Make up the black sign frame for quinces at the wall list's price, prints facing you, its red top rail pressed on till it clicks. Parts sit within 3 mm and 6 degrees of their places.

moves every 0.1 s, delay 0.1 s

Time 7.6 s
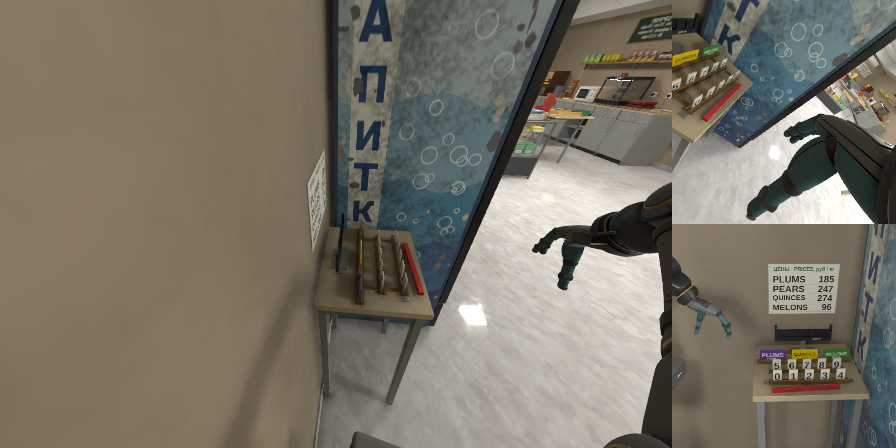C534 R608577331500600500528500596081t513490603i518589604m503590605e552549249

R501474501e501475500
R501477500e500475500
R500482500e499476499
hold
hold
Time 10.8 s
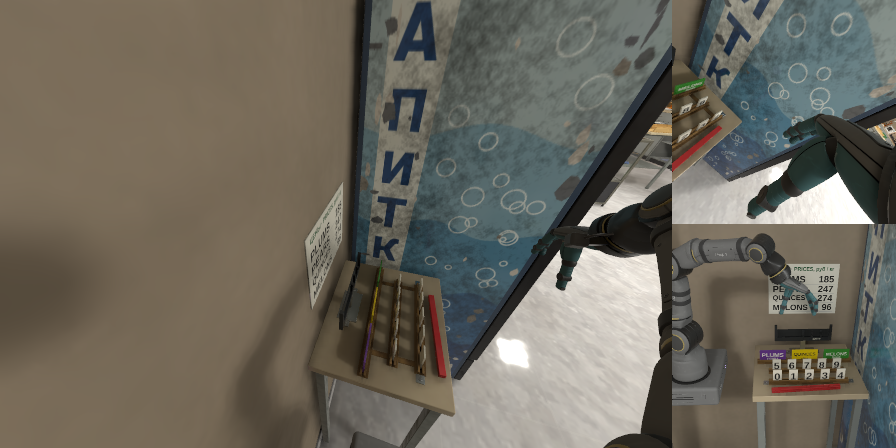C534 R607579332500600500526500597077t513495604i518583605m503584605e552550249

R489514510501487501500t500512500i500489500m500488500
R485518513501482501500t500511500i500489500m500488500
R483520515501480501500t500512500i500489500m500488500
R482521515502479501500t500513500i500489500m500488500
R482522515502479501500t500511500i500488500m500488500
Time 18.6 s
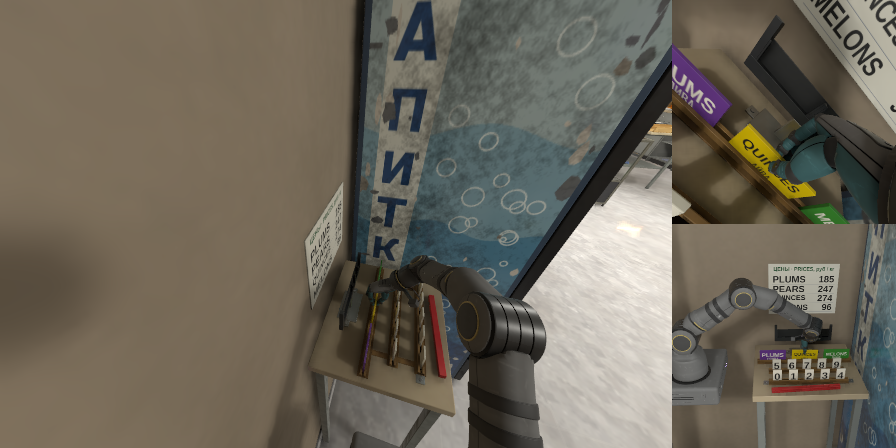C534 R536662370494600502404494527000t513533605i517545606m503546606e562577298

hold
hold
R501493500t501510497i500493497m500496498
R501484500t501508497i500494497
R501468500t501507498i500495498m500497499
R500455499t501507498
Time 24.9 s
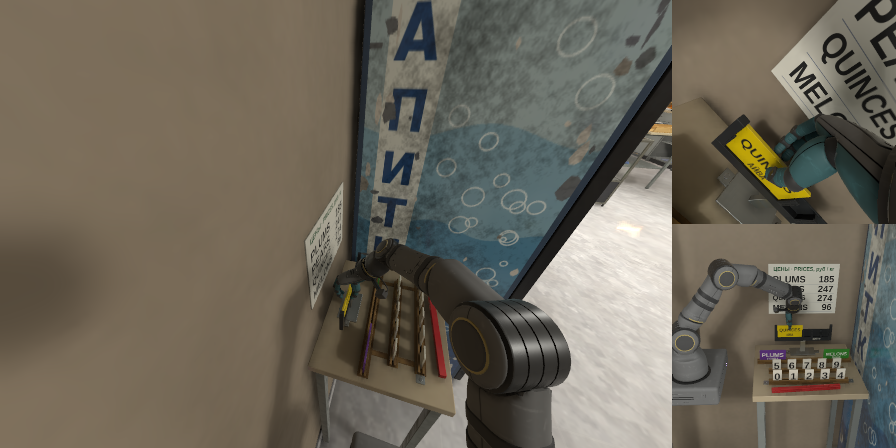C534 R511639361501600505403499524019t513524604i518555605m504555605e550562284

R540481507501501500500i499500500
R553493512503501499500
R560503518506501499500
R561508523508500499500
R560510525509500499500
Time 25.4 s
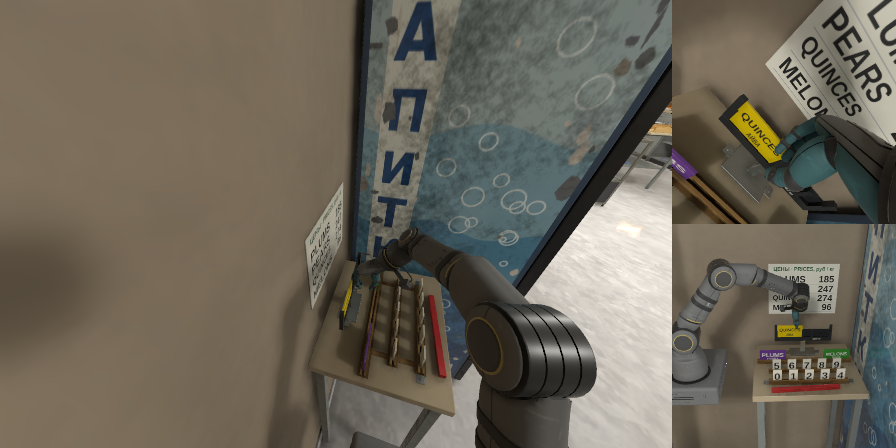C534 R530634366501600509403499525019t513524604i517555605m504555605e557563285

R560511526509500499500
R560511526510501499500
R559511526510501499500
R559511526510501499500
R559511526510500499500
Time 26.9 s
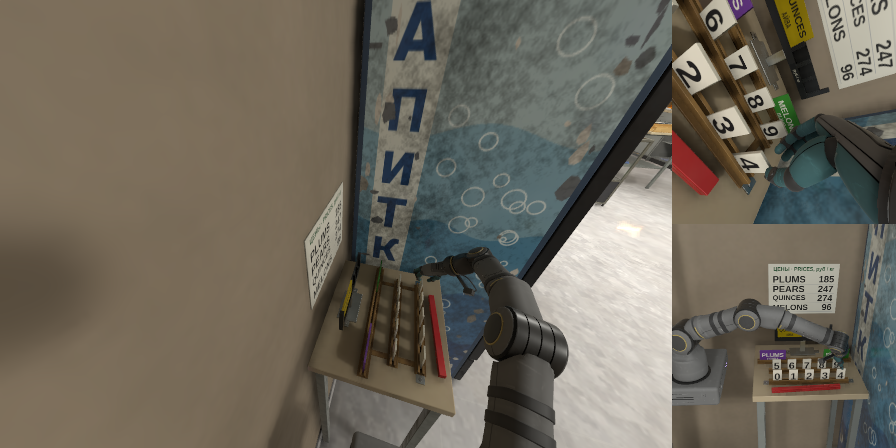C534 R582655391504593537403494525019t513524604i517555605m504555605e579590300

R500506500
R500513500501500499500
R500519501
R500518500
R500513500
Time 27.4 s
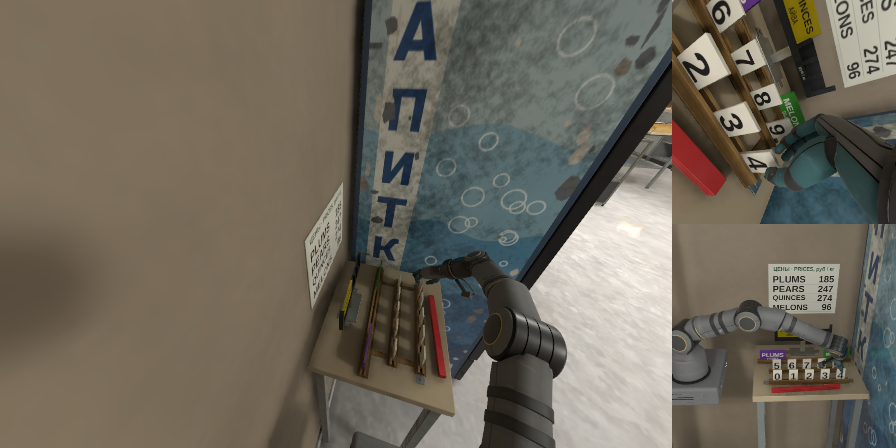C534 R582660391505593537403495525019t513524604i517555605m504555605e579592301

hold
hold
Rt500502500i500498500m500498500
Rt500504500i500496500m500495500
Rt500504500i500496500
Rt500504500i500495500m500495500
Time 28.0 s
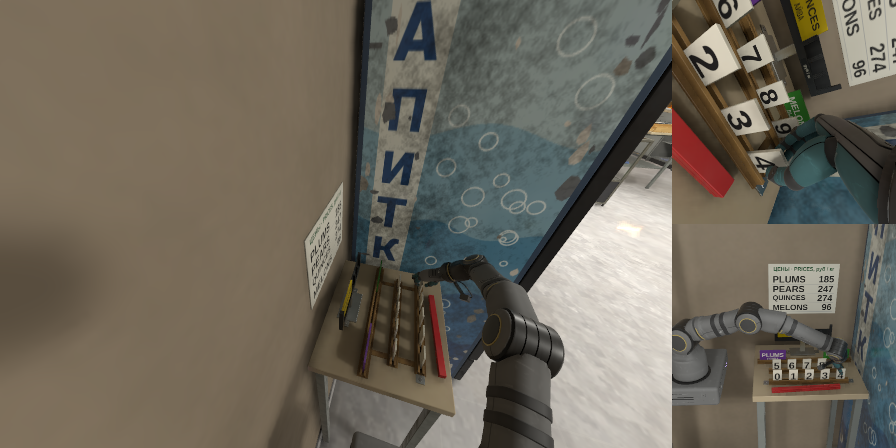C534 R582662391505593538403495525013t513526604i517552605m504552605e579593301

Rt500504500i500495500m500495500
Rt500504500i500495500m500495500
Rt500504500i500495500m500495500
Rt499504500i500495500m500495500
Rt499499500i500495500m500499500
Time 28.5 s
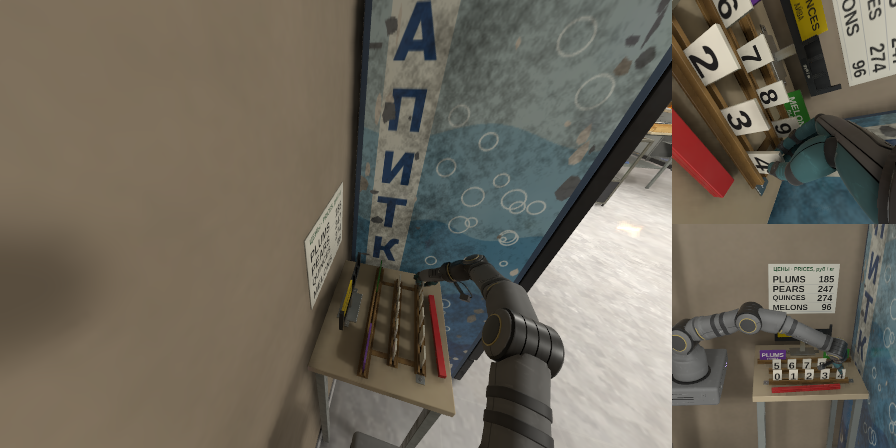C534 R582662391505593538403495525003t513530605i517546606m503545606e579593301

Rt500503499i500498499m500499499
Rt501508497i500497498m500498498
Rt501513495i500495497m500497498
Rt501512496
Ri499494498m500496499
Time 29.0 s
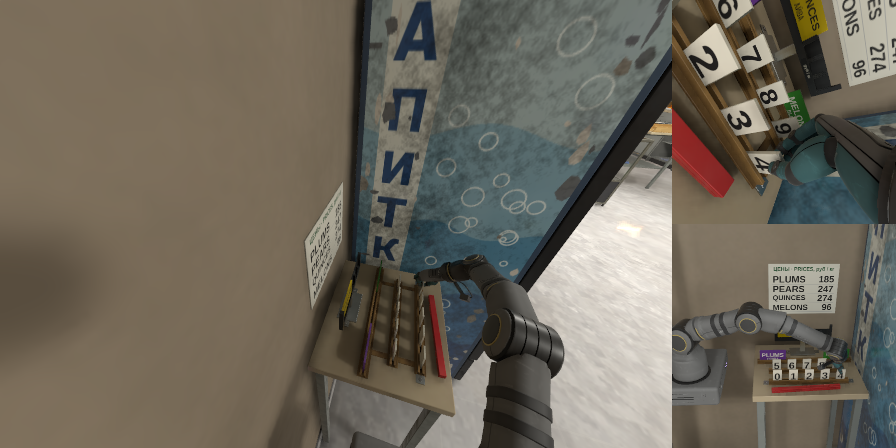C534 R582662391505593538403495525001t513532604i518545605m503545605e579593301

Rt501510497m500496498
Ri499493497
hold
hold
R500494500t501508497i500495498m501497499
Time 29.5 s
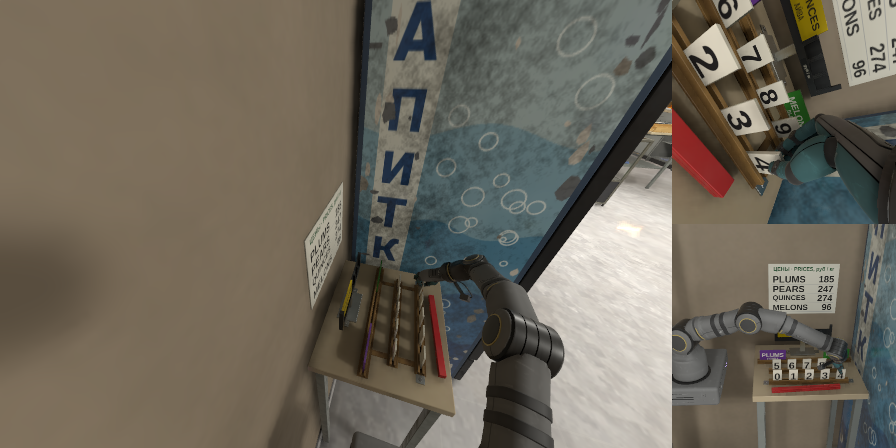C534 R582662391505593538403495525001t513532604i517545605m503545605e579593301

R500486500t501507498i500496499m501498499e495494500
R500472500t501506498i500497499
R498460500t500505499i500497499m500498499
R489452501t500504499
R477450502501499500500i500497499
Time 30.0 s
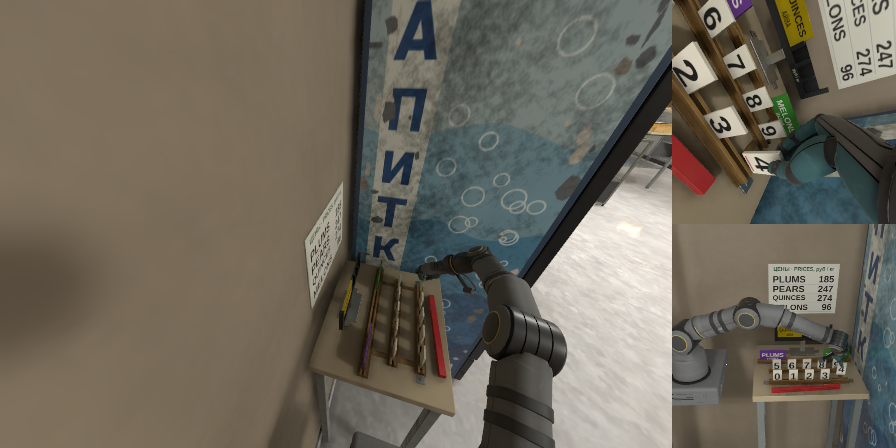C534 R581650391505592538403495526002t513531604i517546605m504545605e577587299

R461458504502499500500i500498499m500499500
R449469505503500499500t500504499
R442478505503500499500
R440482505503500499500m500498499
R439482506503500500500t500503499
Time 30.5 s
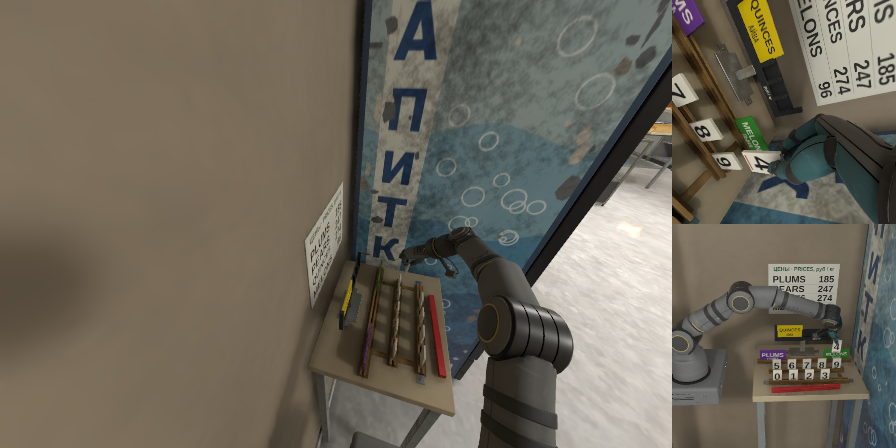C534 R560636393506591541403495525002t513531605i518546605m503546606e567575296

R439483506503500500500
R439484507503499500500
R440487507503499499500
R444492509
R450498510502500500500
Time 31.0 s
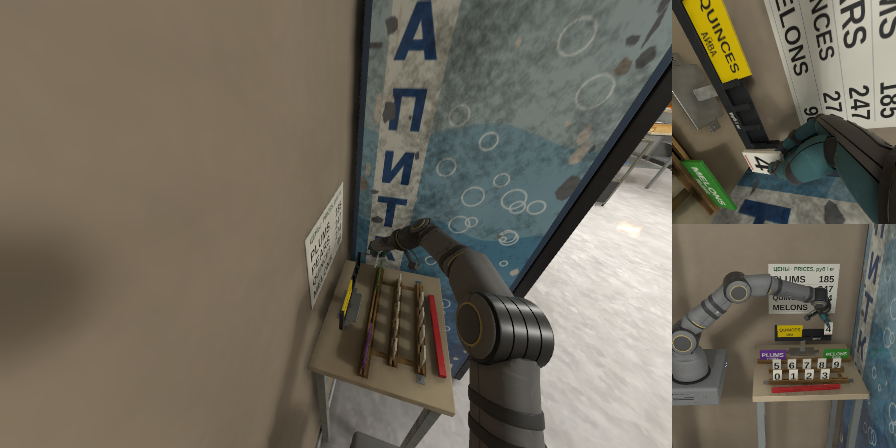C534 R533629396507589545403495524002t513531604i518546605m503545605e557572295

R463502509
R475502506
R488501503
hold
hold
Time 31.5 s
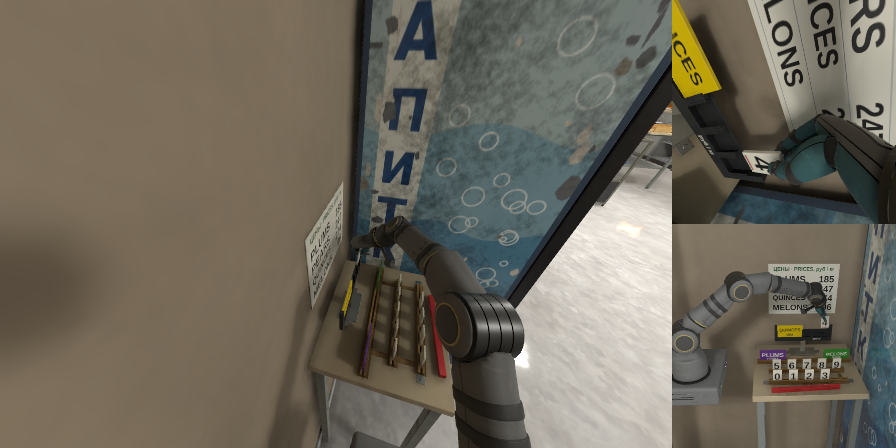C534 R522630399507589546403495524002t513531604i518546605m503545605e553574297

hold
R501500500500500499500
R501500500501499497500
R500500499501499495500
R499500499502498494500
R499501499502498494500
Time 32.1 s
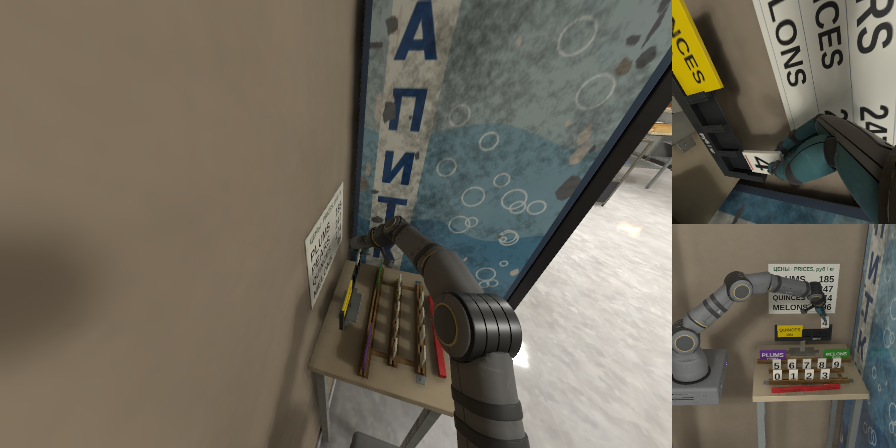C534 R522630399510588547403499523002t513531604i518546605m503545605e551573297

hold
R501501502501499497500
R502502503500500499500
R501503503
R500503502
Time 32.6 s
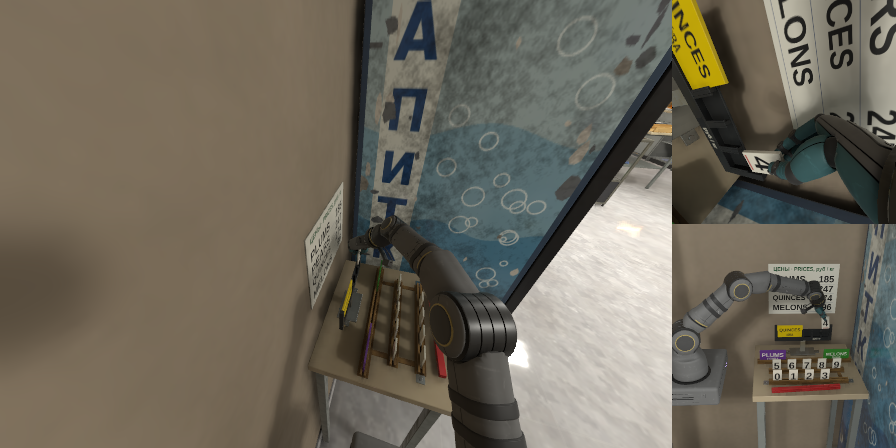C534 R522632400513587548402503522002t513531604i518546605m503545605e551574297

R499502501
hold
R500502500499500500500
R501502501497500501500
R501503502496500501500
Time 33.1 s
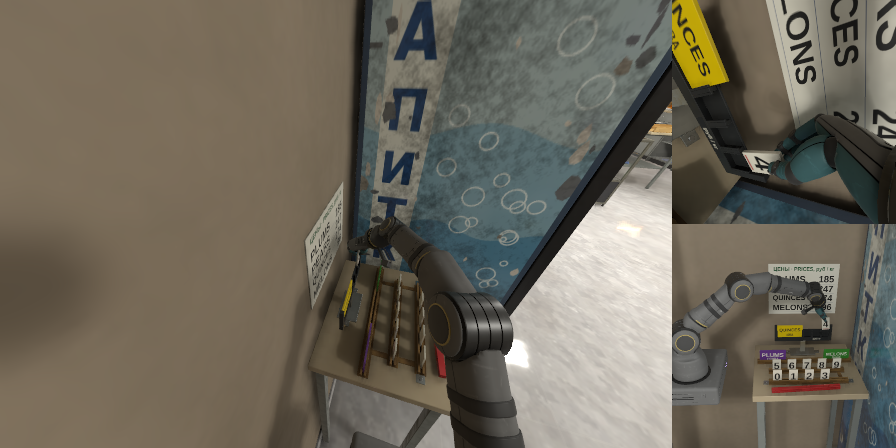C534 R521633400513587547402503522002t513531604i518546605m503545605e550575298

R502503502495500501500
hold
R502500500498500501500
hold
hold
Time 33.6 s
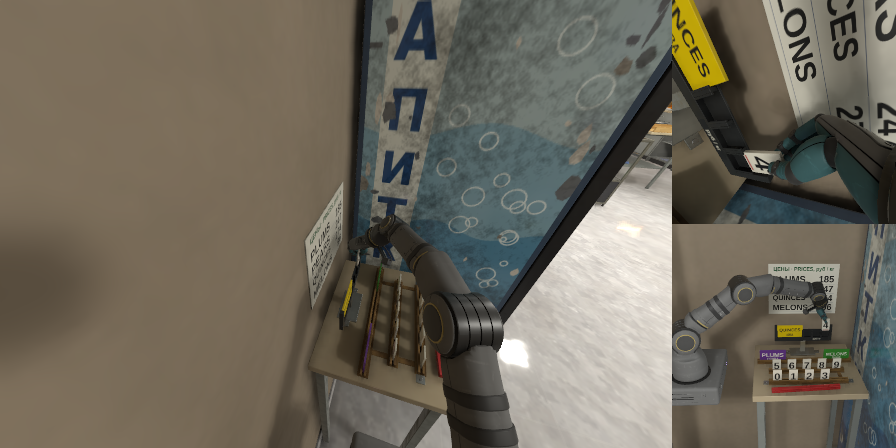C534 R522634400512590543402503521002t513531604i518546605m503545605e550578300

hold
R501503500
R501508500499500500500
R501514500
R501518501498500501500
R501518501e498507505
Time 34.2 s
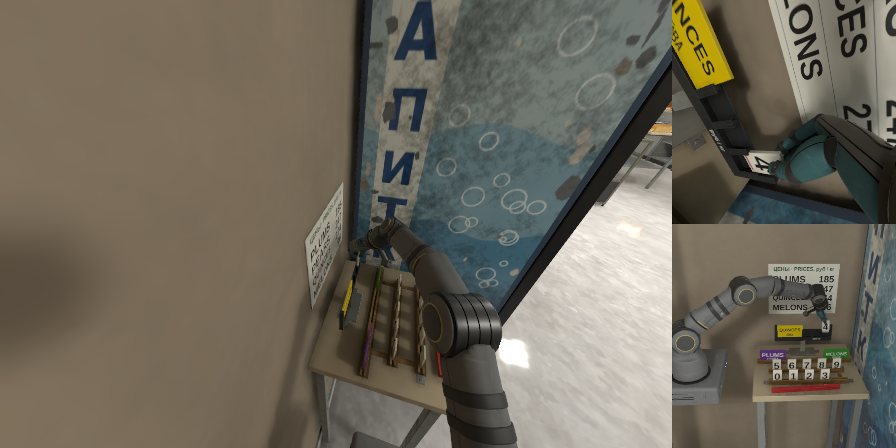C534 R522638401512590542402503521002t513531604i518546605m503545605e550579301

R501514501t501503499i500499499
R501508500499499500500t500501500i500499500m500499500
Rt500499500i500501500m500501500
Rt500498500i500501500m500502500
Rt500498500i500502500m500503500
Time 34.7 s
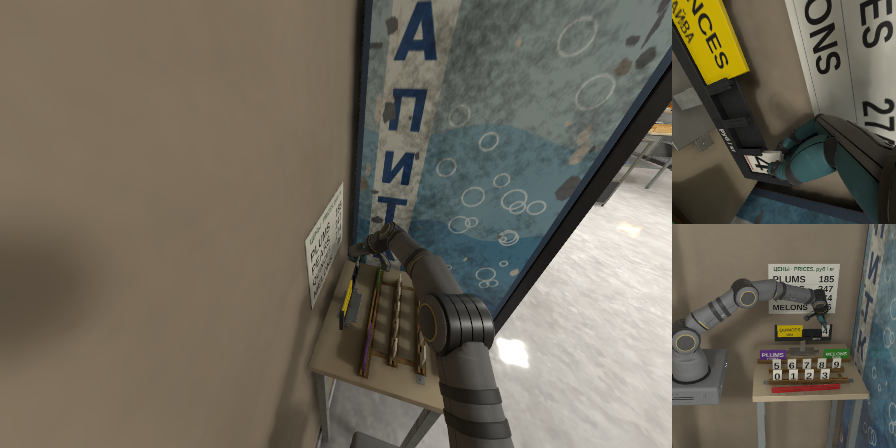C534 R522642401511591541402503520004t513530605i518547605m503546605e550582303

Rt500497500i500503500m500503500
Rt500494500i500506500m500507500
Ri500507500m500507500
Rm500506500
hold
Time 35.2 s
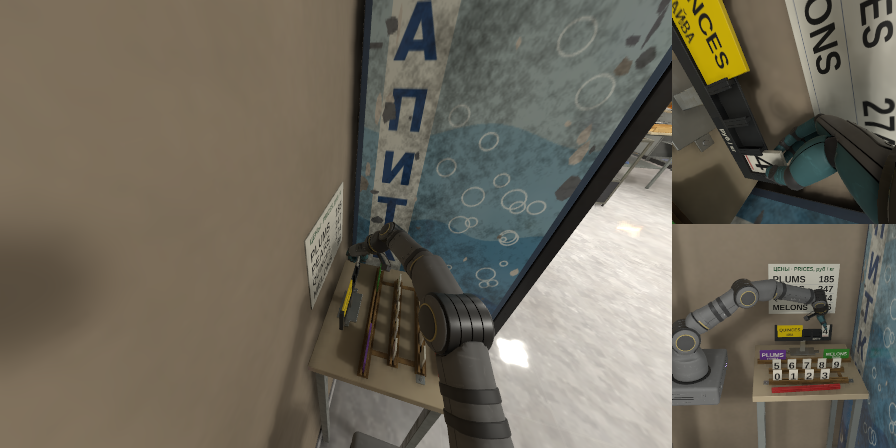C534 R522642401511591540402503520017t513524605i518554605m503554605e550582303

hold
hold
hold
R501494499
R502487498
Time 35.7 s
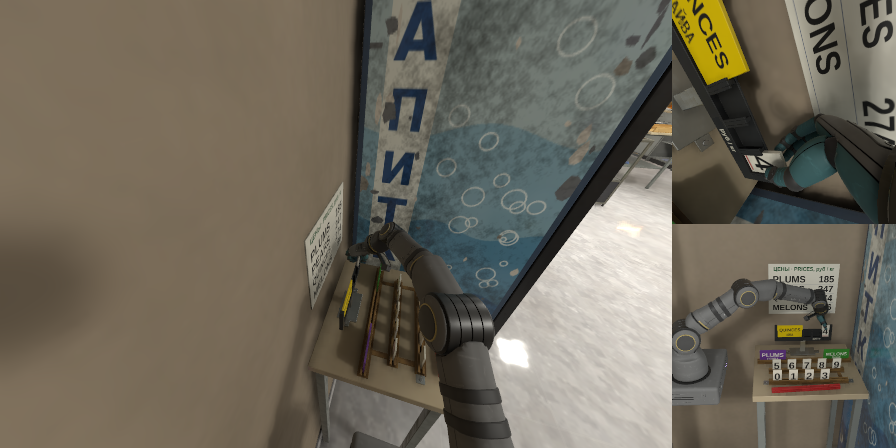C534 R522641401511591540402503520019t513524605i518555605m503555605e550581303

R507477495
R514473489
R527480478
R536492467500501501500
R541505459499502503500
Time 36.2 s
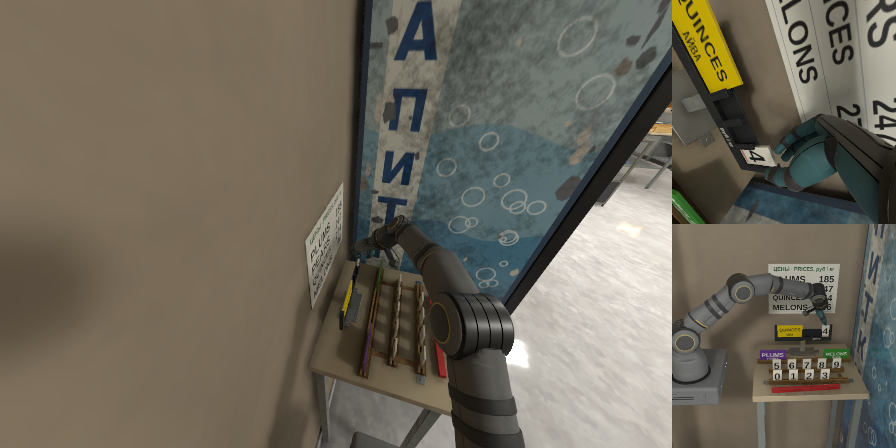C534 R530633394511591541402502521019t513524605i518555605m503555605e554573296

R541512455499502504500
R539516454498502504500
R538518453498501504500
R537521454498502504500
R535525457498502505500
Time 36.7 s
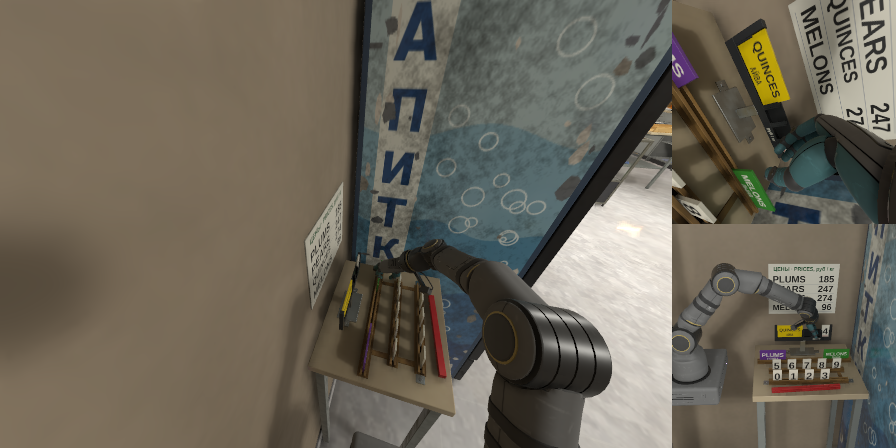C534 R546640375506592539403497524019t513524605i518555605m503555605e562563283

R528531467
R519536477e510504502
R510532488
R504524495
hold
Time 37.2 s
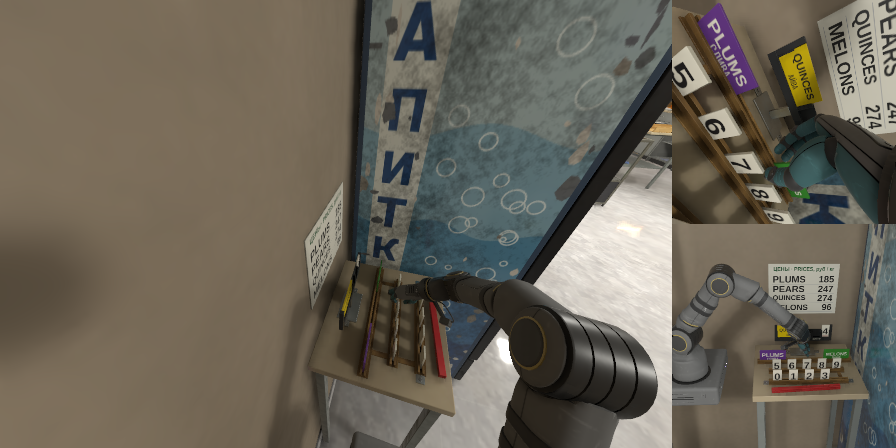C534 R554654365504592538403494525019t513524605i518555605m503555605e567563282

R500505500
hold
hold
hold
R501506501
R501513501499500500500
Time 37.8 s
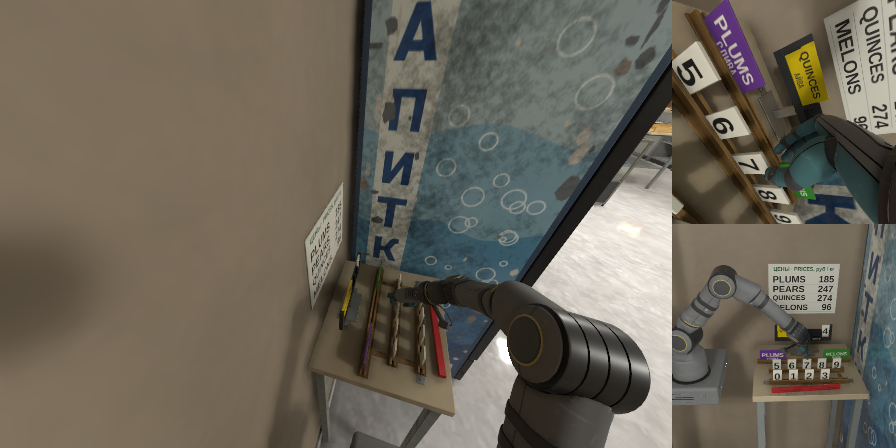C534 R554655365504592538403494525019t513524605i518555605m503555605e567564283

R501518501
R501518501
R501513500
hold
hold
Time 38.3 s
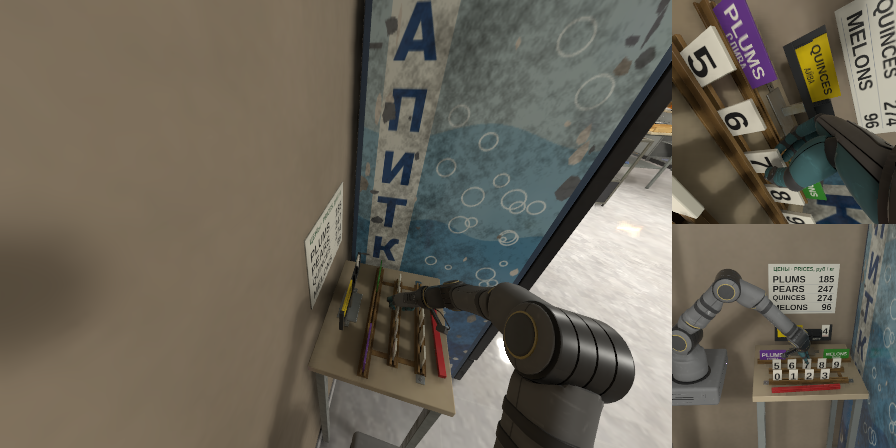C534 R555662365504593537403494525019t513524605i518555605m503555605e569567286

Rt500503500i500498500m500497500
Rt500506500i500495500m500495500
Rm500495500
Rt500505500i500495500m500494500
Rt499505500i500495500m500494500
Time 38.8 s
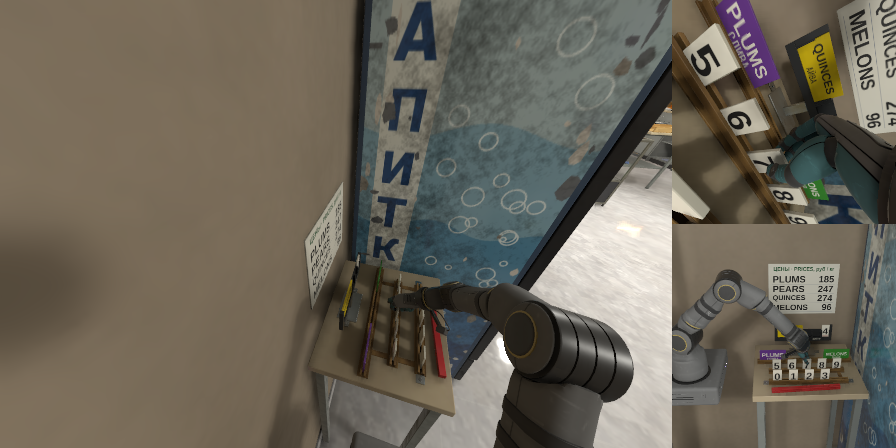C534 R555662365504593537403495525009t513529605i518550605m503550606e569567286

Rt499504500i500495500m500494500
Rt500505500i500495500m500494500
Rt500500499i500494500m500499500
Rt500504499i500498499m500498499
Rt501509497i500496498m500497498
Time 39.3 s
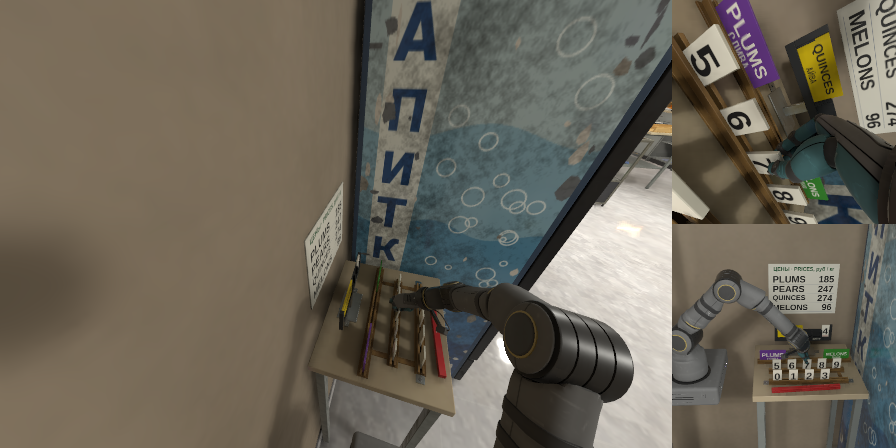C534 R555662365504593537403495525003t513530605i518546606m503545606e569567286

Rt501513496i499494497m500496498
Rt501513495i499495497
Ri499496497
Rt501512496i500496497m501497498
Rt501512496
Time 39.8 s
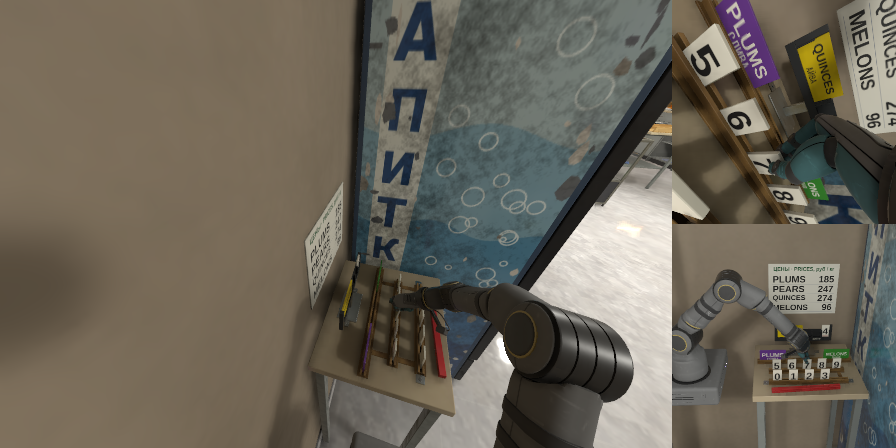C534 R555662365504593537403495525001t512532604i517545606m503545606e569567286

hold
hold
R500493500t501509497
R500484500t501507498i499495498m500497499
R500468501t501506498i499496498
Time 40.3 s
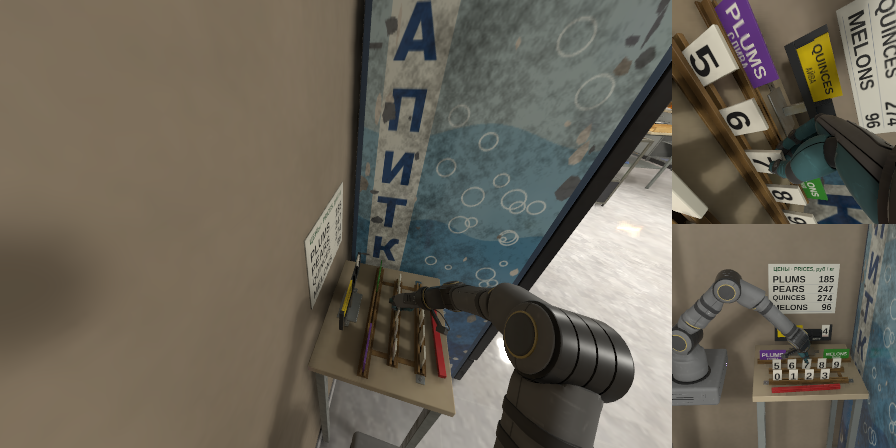C534 R554660365504593537403494525001t513533604i518546605m504546606e569566285

R498455503t500505499i500496499
R489447511501500500500i500497499
R479447520502500499500t500504499
R468455530504500499500m500498499
R460464537504500499500
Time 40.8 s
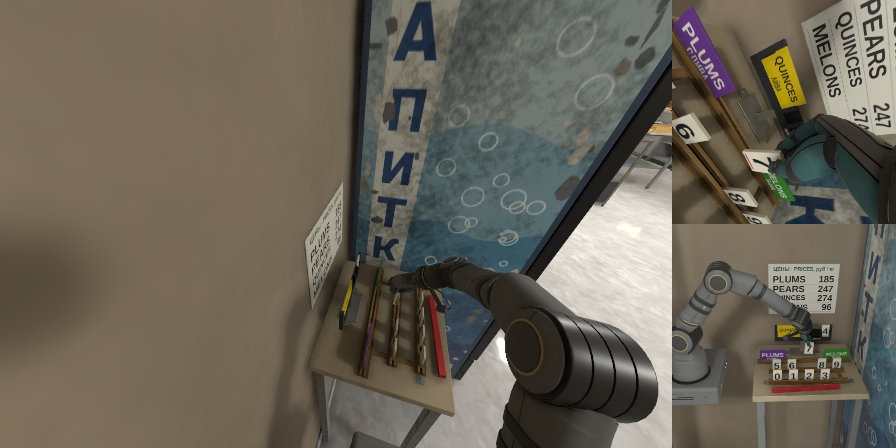C534 R548639371505592539403495525002t513532605i518546605m504546606e562561280

R455471541505500499500
R452476541505500499500i500498499
R451483536505500499500t500504499
R452492528
R461498519
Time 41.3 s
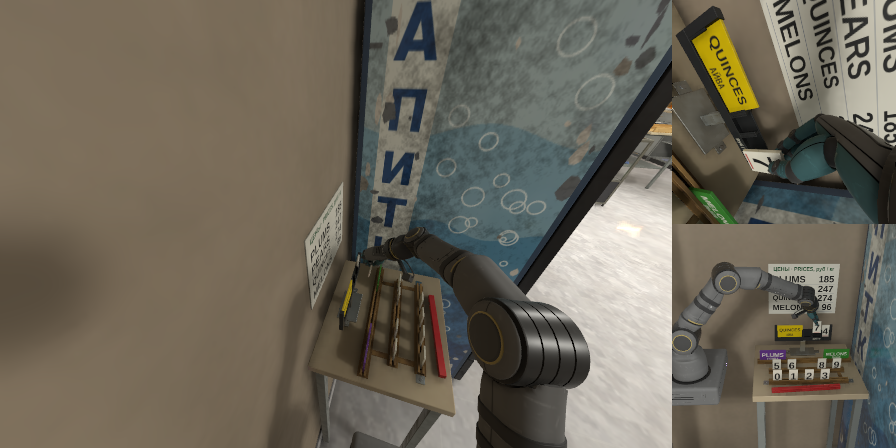C534 R527630387507589544403495525002t513532605i518547605m503546606e555565288

R472501511
R485501505
hold
hold
hold
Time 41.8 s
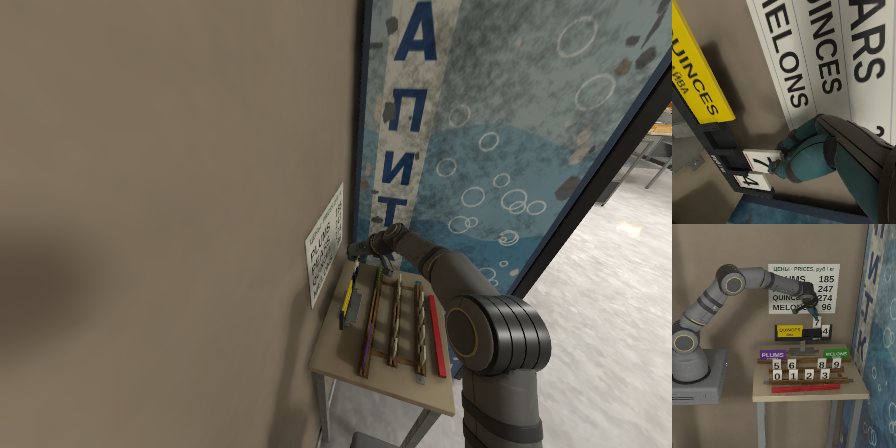C534 R520630390507589545403495525002t513532605i518547605m503546606e553567291

hold
R501500500501499499500
R501500499501499497500
R500501499502498495500
R499501498502497493500
R499501499502497493500
R500501499502498494500
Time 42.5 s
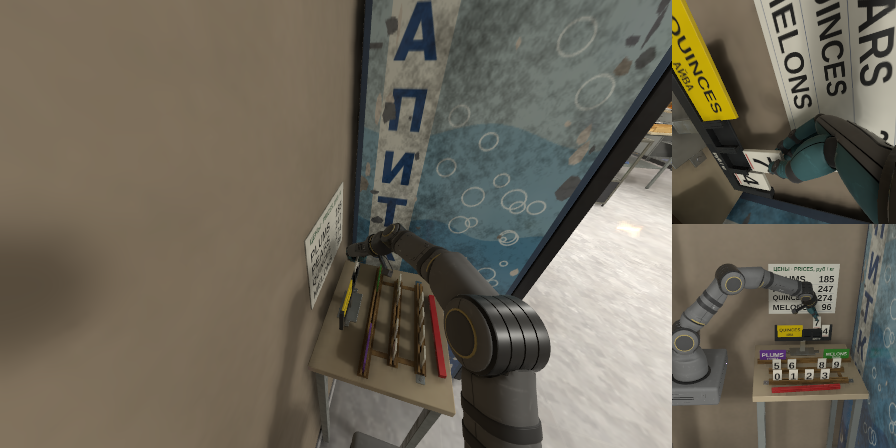C534 R519631390511587547402500522002t513532605i518547605m503546606e551567290

R500501499
R500502499
R500503499
R500503500
R500503500
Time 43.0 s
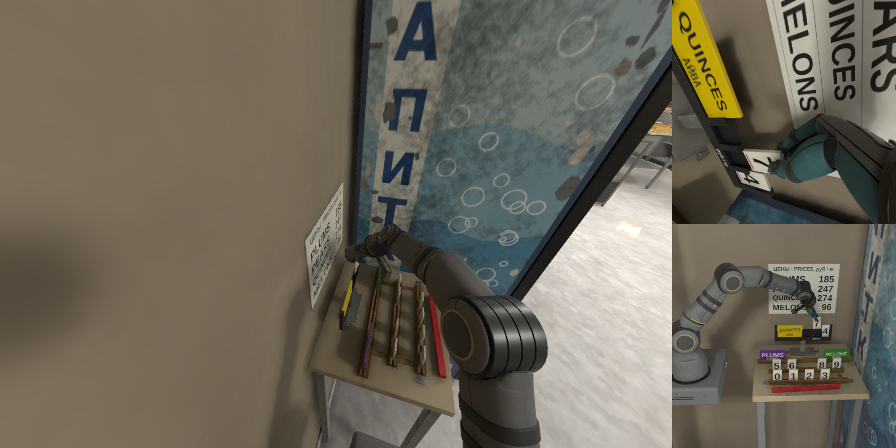C534 R519632390514586549402504521002t513532605i518547605m503546606e551566290

R500502500
R500502500498500500500
R500502501496500501500
R501502503494500502500
R502502504493500502500
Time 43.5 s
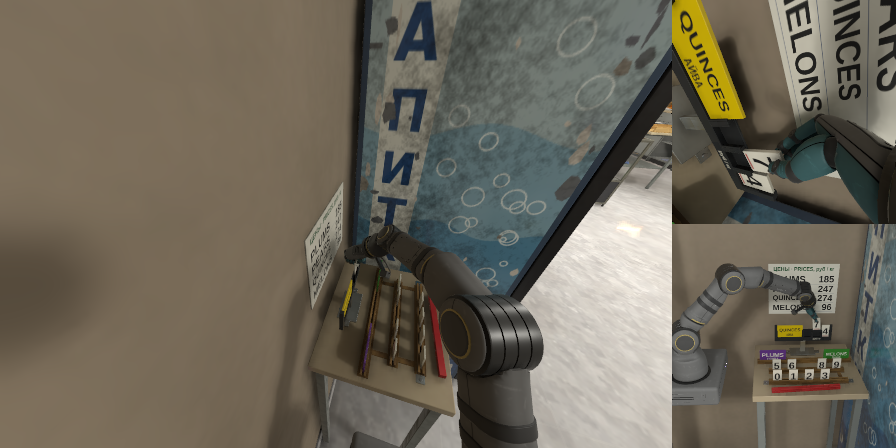C534 R519633390513588546402504520002t513532605i518547605m503546606e550568292

R503502503495500502500
R502501501
hold
R500499499500500500500
hold
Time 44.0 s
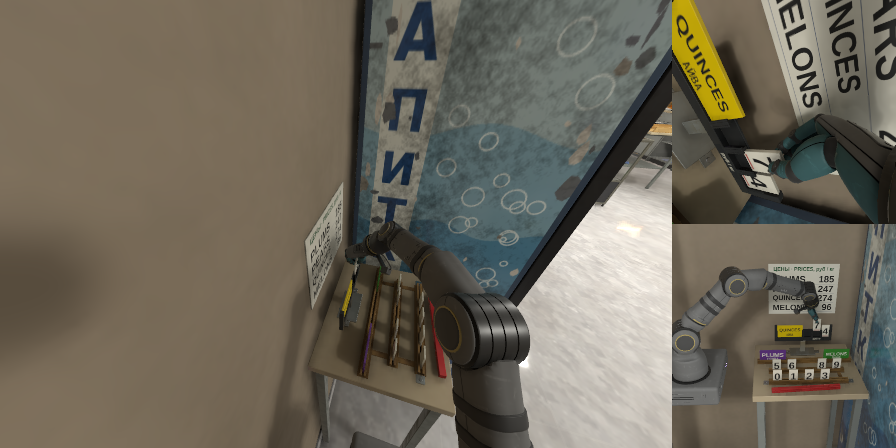C534 R519634391512590541402503520002t513532605i518547605m503546606e550570294

R501499500
R501500500
R501503500
R501507500
R501513500
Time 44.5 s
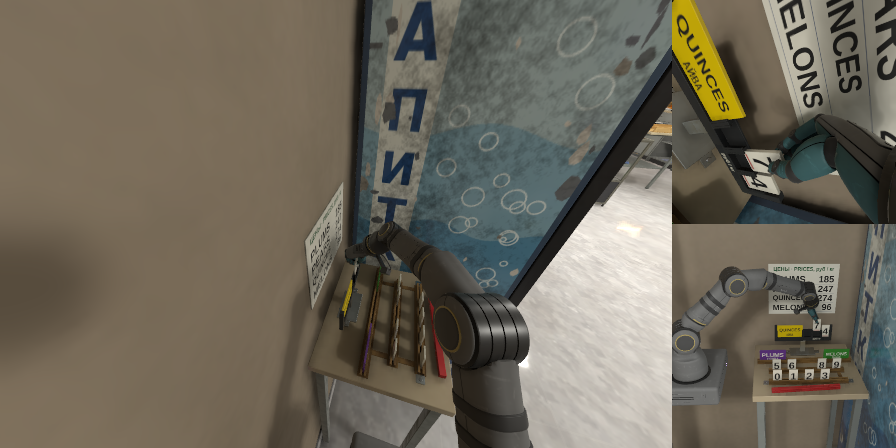C534 R519635391512590541402504520002t513532605i518547605m503546606e550570294

R501518500499500500500
R501518500
R502514500t500503499i500499500m500499499
Rt500501500m500499500
Rt500499500i500501500m500501500
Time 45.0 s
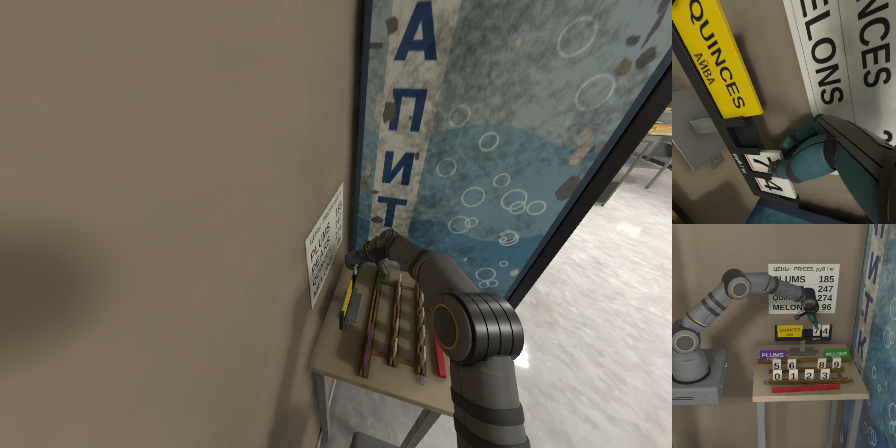C534 R519642391512591540402504520002t513532605i518547606m503546606e551572296

Rt500498500m500501500
Rt500498500i500502500m500502500
Rt500497500i500503500m500503500
Rt500495500i500506500m500507500
Rt500494500i500506500m500508500
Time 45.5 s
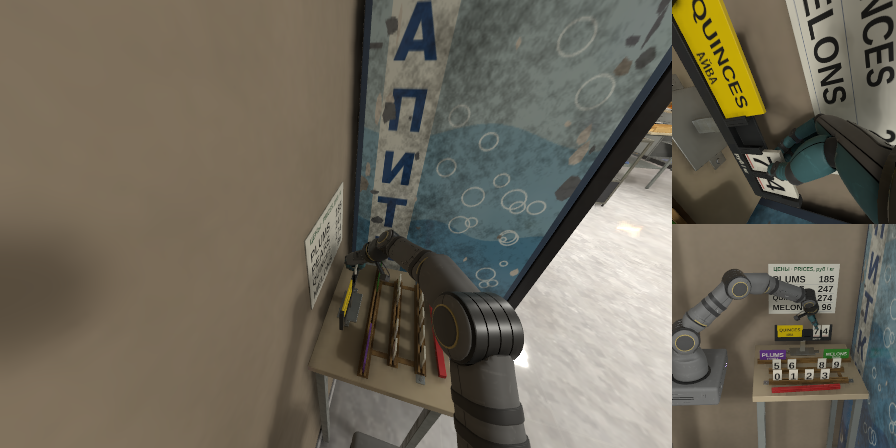C534 R519642391512591540402504520009t513528605i518550605m503550606e551572296

hold
hold
hold
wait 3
R500494500
R502488499
